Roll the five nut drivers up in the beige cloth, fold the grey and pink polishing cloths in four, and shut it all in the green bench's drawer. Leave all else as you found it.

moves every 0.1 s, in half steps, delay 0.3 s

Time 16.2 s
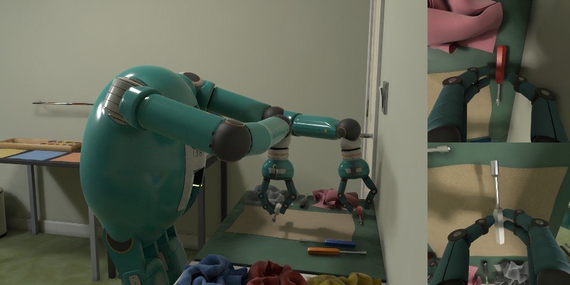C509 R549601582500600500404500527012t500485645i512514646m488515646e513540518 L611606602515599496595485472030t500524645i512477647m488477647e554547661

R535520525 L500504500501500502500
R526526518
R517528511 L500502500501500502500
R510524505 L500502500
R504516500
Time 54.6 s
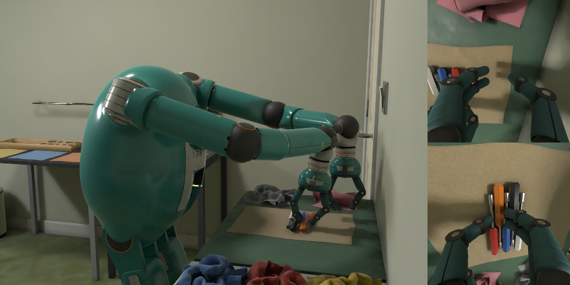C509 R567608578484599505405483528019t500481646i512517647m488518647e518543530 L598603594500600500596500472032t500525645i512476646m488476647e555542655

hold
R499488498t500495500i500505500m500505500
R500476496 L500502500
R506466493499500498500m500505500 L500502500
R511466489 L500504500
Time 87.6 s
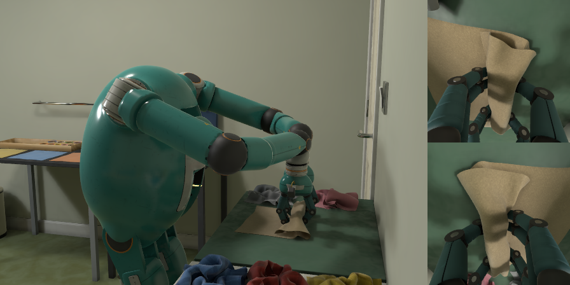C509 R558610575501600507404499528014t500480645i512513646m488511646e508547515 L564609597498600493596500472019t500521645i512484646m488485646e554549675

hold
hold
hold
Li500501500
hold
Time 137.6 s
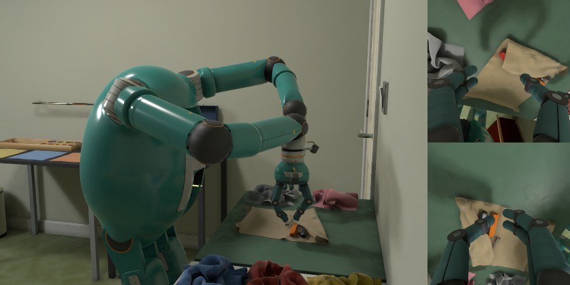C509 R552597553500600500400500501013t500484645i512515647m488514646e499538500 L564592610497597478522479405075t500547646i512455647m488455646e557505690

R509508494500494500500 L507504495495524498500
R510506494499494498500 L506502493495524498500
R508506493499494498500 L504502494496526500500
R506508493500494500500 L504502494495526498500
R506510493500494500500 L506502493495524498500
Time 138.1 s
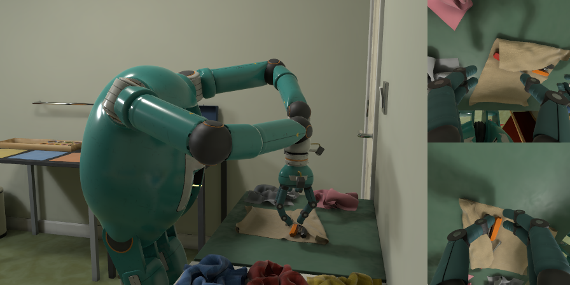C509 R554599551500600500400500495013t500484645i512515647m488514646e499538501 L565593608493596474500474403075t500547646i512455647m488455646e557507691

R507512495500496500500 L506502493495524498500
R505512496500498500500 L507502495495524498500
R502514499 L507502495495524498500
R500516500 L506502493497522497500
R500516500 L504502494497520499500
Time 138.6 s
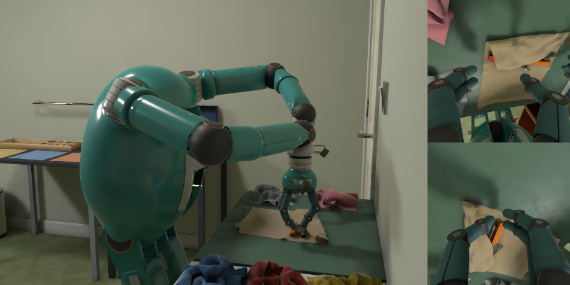C509 R556602550500600500400500490013t500484645i512515647m488514646e499539501 L566593606489595472477470408075t500547646i512455647m488455646e557511691

R501514497 L505502496496520500500
R502514499 L505504496495518498500
R500514500 L503510497497516499500
R500512500 L501520497
R500510500 L499530498500504500500
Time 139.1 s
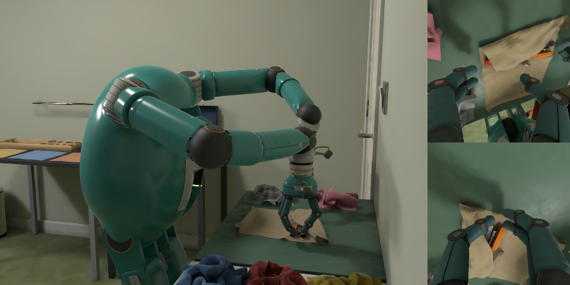C509 R556606549500600500400500490013t500484645i512515647m488514646e499541502 L568594605484594470458466416075t500547646i512455647m488455646e558514690

R500510500 L502536499
R500510500 L501536502
R500508500 L500530500e502510495
R500506500 L500526500e502506495
R500504500 L500514500e499504498
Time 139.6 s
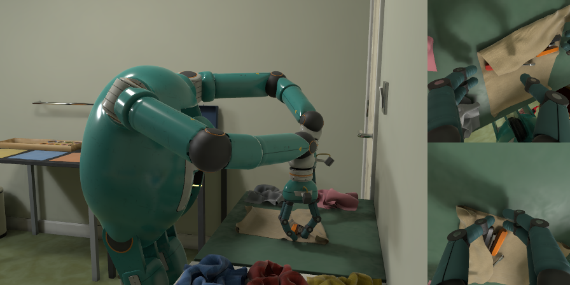C509 R556608549500600500400500490013t500484645i512515647m488514646e499542502 L568600604483594471453466419075t500547646i512455647m488455646e558518688

hold
hold
hold
R501500502 L501502497
R501498504 L502500493
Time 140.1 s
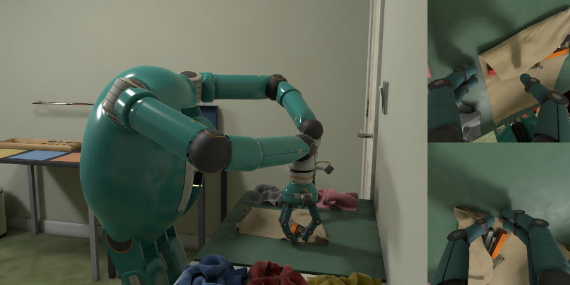C509 R557610549500600500400500490013t500484645i512515647m488514646e499543502 L568605604483594471453466419075t500547646i512455647m488455646e558520687

R502498506 L498500490
R502498506 L497500488
R503500507 L496500489
R502500510 L496500489
R502500510 L495500487
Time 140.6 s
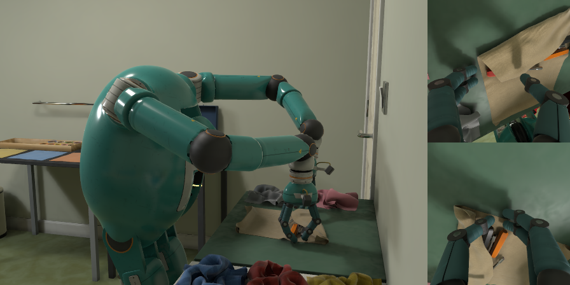C509 R557610550500600500400500490013t500484645i512515647m488514646e499543503 L568605603483594471453466419075t500547646i512455647m488455646e559521686

R502500510 L492500486
R504500509 L492500486
R504500509 L493500488
R504500509 L493500488
R502500510 L493500488
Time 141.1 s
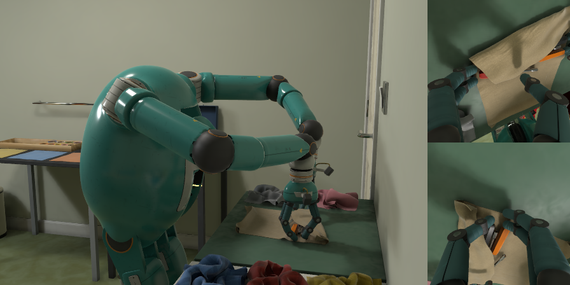C509 R557610553500600500400500490013t500484645i512515647m488514646e501544504 L566605600483594471453466419075t500547646i512455647m488455646e559521682

R502500510 L492500486
R502500510 L492500486
R504500509 L493500488
R504500509 L496500489
R504500509 L496500489
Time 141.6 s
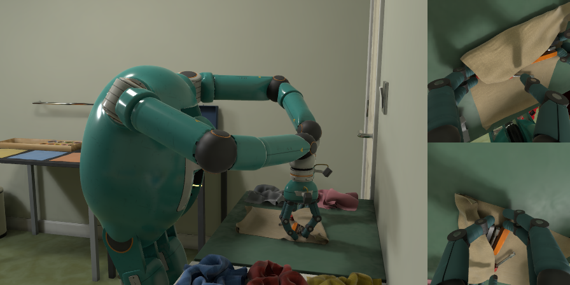C509 R558610555500600500400500490013t500484645i512515647m488514646e502544506 L564605596483594471453466419075t500547646i512455647m488455646e559521680

R503500507 L494500490
R502500506 L494500491
R501500504 L497500493
R501500504 L499500496
hold
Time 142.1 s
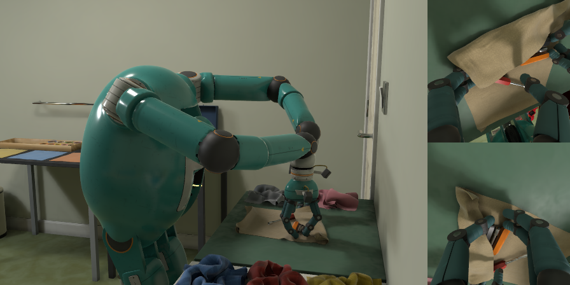C509 R559610557500600500400500490013t500484645i512515647m488515646e503544507 L563605593483594471453466419075t500547646i512455647m488455646e560521678

hold
hold
hold
R495498493 L502498499
R491494488 L502496499
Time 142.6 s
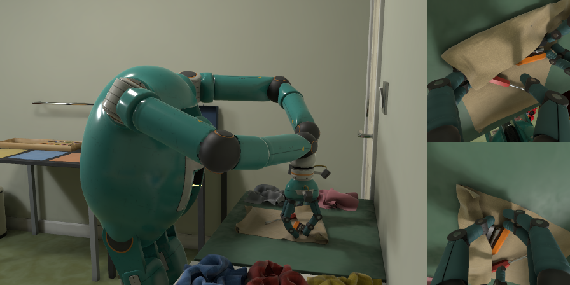C509 R559610558500600500400500490013t500484645i512515647m488515646e504544508 L563605592483594471453466419075t500547646i512455647m488455646e560521677

R487490488 L502494499
R486484491 L502494499
R485480495 L502494499
R487476501 L502494499
R488476503 L503492501
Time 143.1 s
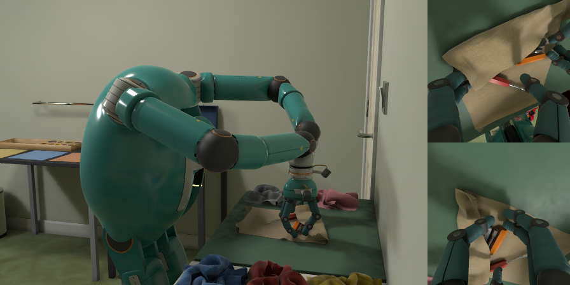C509 R557608556500600500400500490013t500484645i512515647m488515646e502543505 L563605592483594471453466419075t500547646i512455647m488455646e560521677

R486476503 L504492500
R487480501 L502494499
R492484501 L501496497
R496490501
hold
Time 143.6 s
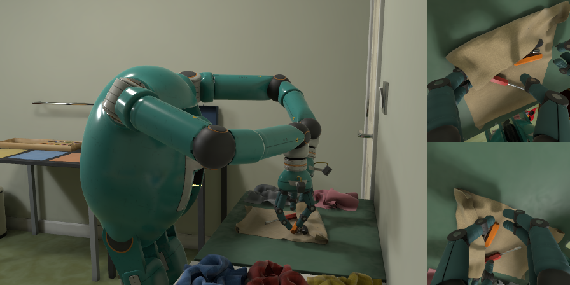C509 R553602556500600500400500490013t500484645i512515647m488515646e500540503 L564603592483594471453466419075t500547646i512455647m488455646e560520677

hold
hold
L501500502t500495500i500505500m500505500
L502502506
L503502507m500505500
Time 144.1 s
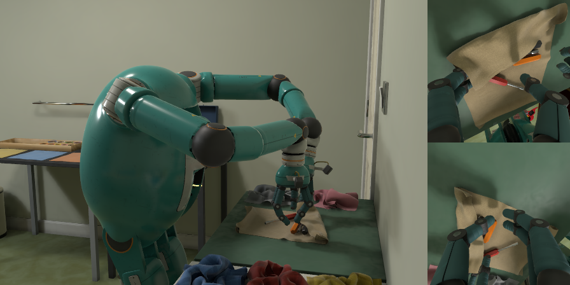C509 R553600556500600500400500490013t500484645i512515647m488515646e500540502 L564602592483594471453466419075t500547646i512455647m488455646e560520677

L504502505t500495500i500505500m500505500
L504502505t500495500i500505500m500505500
L502502506i500505500m500505500
L502502506t500495500i500505500m500505500
L504502505t500495500i500505500m500505500
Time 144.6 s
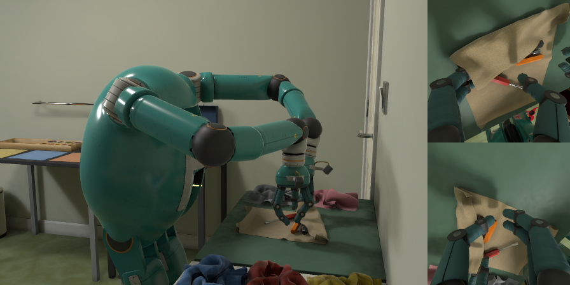C509 R553600556500600500400500490013t500484645i512515647m488515646e500540502 L565603593483594471453466419063t500541646i512460647m488460646e560520678

L504502505t500495500i500505500m500505500
L501502504t500495500i500505500m500505500
L501502504t500495500i500505500m500505500
L504502505t500494500i500505500m500505500
L505502507t500494500i500505500m500505500
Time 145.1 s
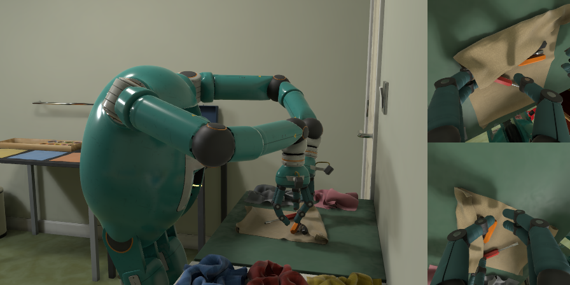C509 R553600556500600500400500490013t500484645i512515647m488515646e500540502 L565603594483594471453466419051t500534646i512467647m488467647e559520679

L504502505t500494500i500506500m500505500
L502502506t500494500i500506500m500505500
L502502506t500494500i500506500m500505500
L504502505t500494500i500506500m500505500
L504502505t500494500i500506500m500505500
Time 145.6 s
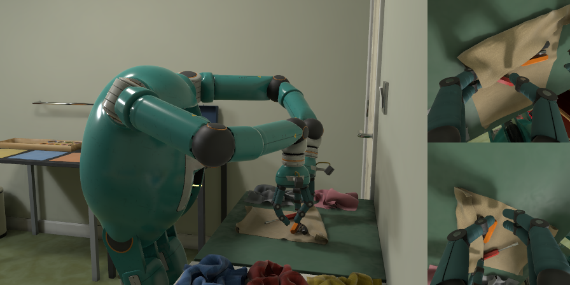C509 R553600556500600500400500490013t500484645i512515647m488515646e500540502 L566604596483594471453466419034t500525646i512475647m488474647e559521680

L502502506t500494500i500506500m500505500
L502502506t500494500i500506500m500505500
L502502506t500494500i500506500m500505500
L504502505t500494500i500506500m500505500
L504502505t500494500i500506500m500505500
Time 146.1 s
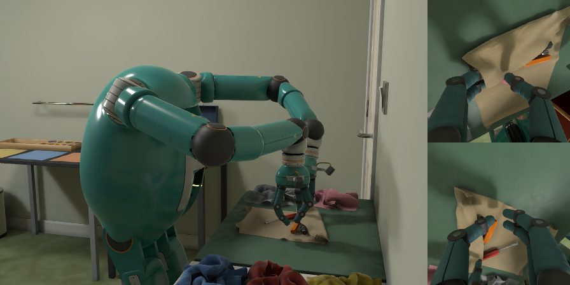C509 R553600556500600500400500490013t500484645i512515647m488515646e500540502 L567604597483594471453466419019t500518646i512482647m488481647e559521681

L504502505t500494500i500506500m500505500
L502502506t500494500i500506500m500505500
L501502504t500494500i500506500m500505500
L501502502t500494500i500506500m500505500
Li500507499m500505500
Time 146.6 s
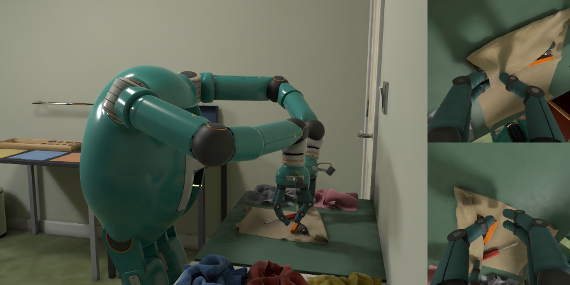C509 R553600556500600500400500490013t500484645i512515647m488515646e500540502 L568605599483594471453466419001t500508646i512491647m488488647e559521682

Lt500497499m500505500
Li500505498m500506499
Lm500507499
Lt500491496i500508496m500505497
Lt500483492i500514494m500511495
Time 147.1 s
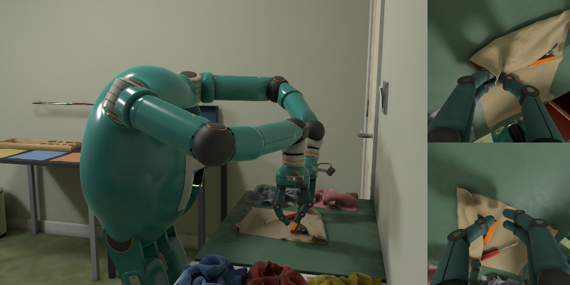C509 R553600556500600500400500490013t500484645i512515647m488515646e500540502 L568605599483594471453466419000t500506648i512493649m488493648e559522682

Rt500495500i500505500m500505500 Lt500476486i500520490m500516491
R498500505t500492500i500508500m500508500 L503498501t500474485i500521489m500518491
R496498512 L504496500
R495496519 L506496500m500518491
R493496520 L506496500
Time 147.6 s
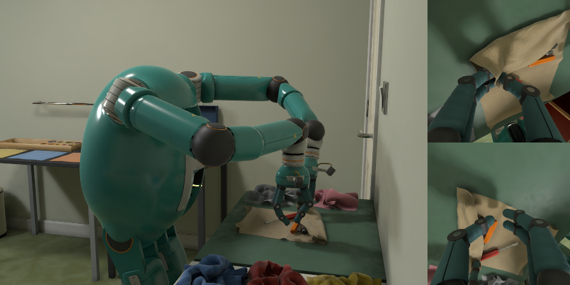C509 R553600556500600500400500490017t500482645i512517647m488516646e501540503 L568605599483594471453466419000t500505647i512494648m488494647e559522682

R492496523 L507494502
R492494524 L509492501
R494494524 L509492501
R496496523500502500500 L509494501
R497498520500506500500 L509492501
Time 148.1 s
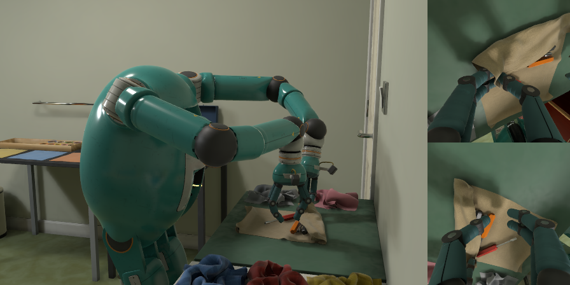C509 R551599562500600500400500490029t500476645i512523647m488523646e503540505 L570604599483594471453466419000t500505647i512494648m488494647e559521682

R500500515500512500500 L511490500
R503500514500514500500 L513490499
R503500514500514500500 L513492499
R503502512500516500500 L513492499
R503502512500516500500 L513492501
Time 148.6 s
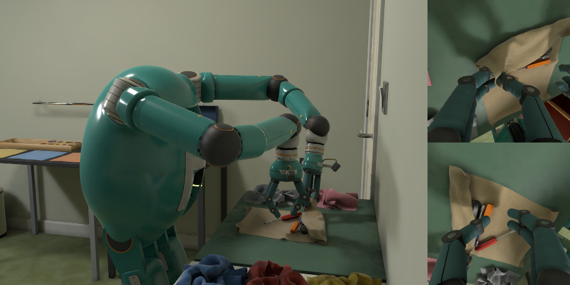C509 R550598567500600500400500496029t500476645i512523647m488523646e505541508 L573601599483594471453466419000t500505647i512494648m488494647e559520682

R503502514500516500500 L513494499501498497500
R505500513500516500500 L513496499503498497500
R503500514500516500500 L514496499506498498500
R503500514500516500500 L514498499506498498500
R503502514500516500500 L512500497505498496500
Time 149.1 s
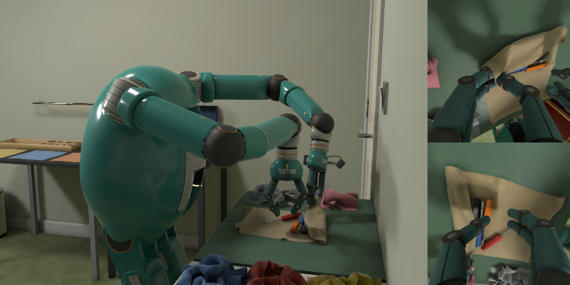C509 R551599571500600500401500511029t500476645i512523647m488523646e507542511 L576600599484594471453467418000t500505647i512494648m488494647e559520681

R503502514500516500500 L513500499505498496500
R503502514500516500500 L514500499506498498500
R505500513500514500500 L514500499506498498500
R505500513500514500500 L514500497503498497500
R503500514500516500500 L514500499505498496500
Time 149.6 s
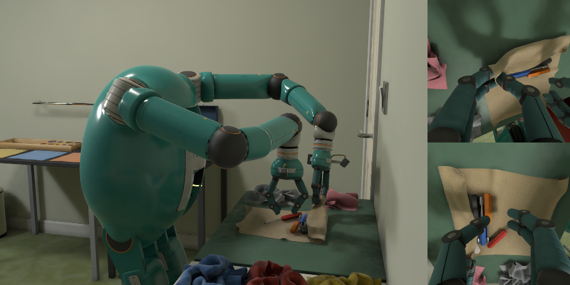C509 R552599575500600500403500526029t500476645i512523647m488523646e509543514 L580599599487596476454472416000t500505647i512494648m488494647e560519678

R503502514500516500500 L514500499506496498500
R503502514500516500500 L514500497506496498500
R503502514500516500500 L514502497505498496500
R503500514500516500500 L514500499505498496500
R503500514500516500500 L514500499
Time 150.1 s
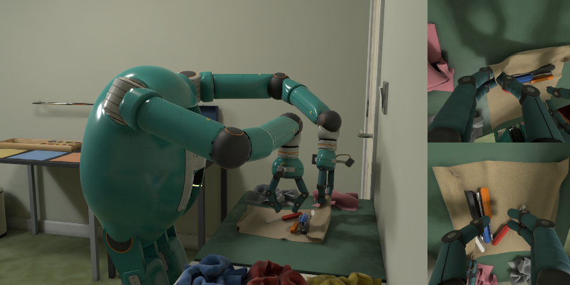C509 R553599578500600500408500540029t500476645i512523647m488523646e511544517 L584599599489597480456477413000t500505647i512494648m488494647e560518674

R503500514500516500500 L514502499504498499500
R503502514500516500500 L513506499506498498500
R505502513500514500500 L513506499505498496500
R503500514500514500500 L514506497503496497500
R503500514500516500500 L514508497504496499500
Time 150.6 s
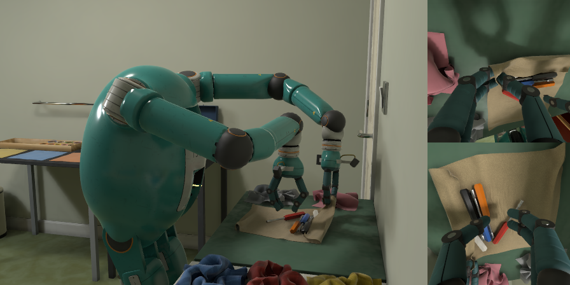C509 R554599582500600500415500553029t500476645i512523647m488523646e512545520 L588600598492598484457482412000t500505647i512494648m488494647e560519670

R503502514500516500500 L513510499504498499500
R503502514500516500500 L513510501504498499500
R503500514500516500500 L514510499
R503500512500514500500 L513510499502498499500
R504500511500514500500 L513510499503496497500
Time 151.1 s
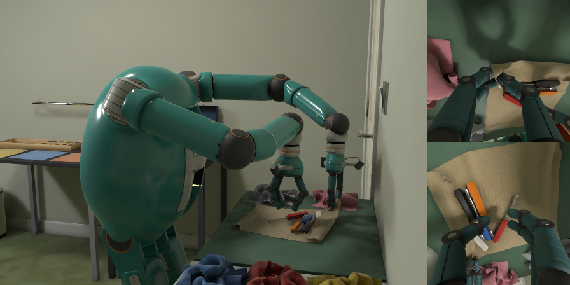C509 R554600586500600500424500565029t500476645i512523647m488523646e514546524 L591602598494599487458486410000t500505647i512494648m488494647e559520666

R504500511499514498500 L510510498
R503502512499512498500 L510508498502498499500
R502502510500510500500 L511508500502498499500
R503500507500510500500 L508506499502498499500
R503500507500510500500 L508506499502498499500
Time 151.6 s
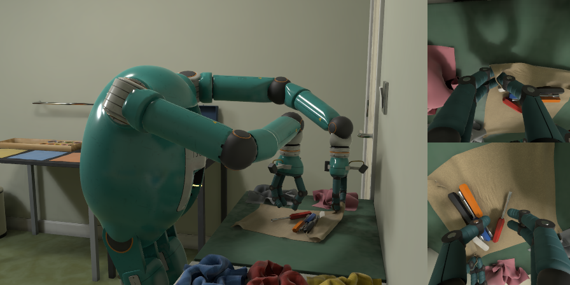C509 R555600589500600500434500575029t500476645i512523647m488523646e515547527 L594605598496599489460488409000t500505647i512494648m488494647e559522663

R501500508500508500500 L508506499502498499500
R501502508500508500500 L506506500
R502500506500508500500 L506504498502500499500
R501500504500506500500 L506504498
R501500502 L503502501501498497500
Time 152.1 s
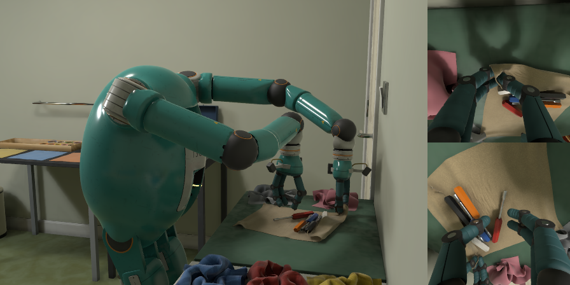C509 R556600591500600500440500580029t500476645i512523647m488523646e516548529 L597607598496600491462490408000t500505647i512494648m488494647e559524661

L501500502
L500498500500500500500
hold
hold
hold
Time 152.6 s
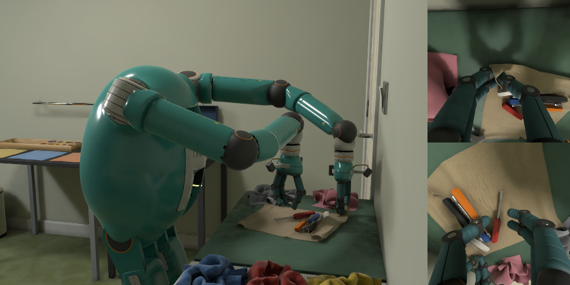C509 R556600592500600500443500582029t500476645i512523647m488523646e516548529 L597607598497600492463491408000t500505647i512494648m488494647e559524660

R505502502500504500500t500499500
R510506505500506500500t500505499i500496499m500496499
R514508508500510500500t500502500i500498500m500498500
R516510509500512500500t500507498i500494498m500495499
R521510509502514499500t500499500i500501500m500501500
R523512508500514500500t500498501i500501501m500501501
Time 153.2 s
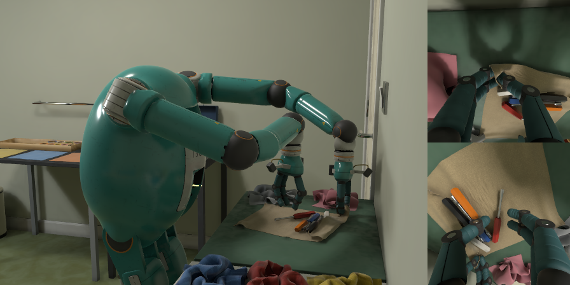C509 R557601592500600500445500584028t500477645i512522647m488522646e516548530 L597607598497600492462491408000t500505647i512494648m488494647e558524660

R521512509500514500500i500502501m500502501
R518514508500512500500
R513520506500508500500
R508526503500504500500
R503526501
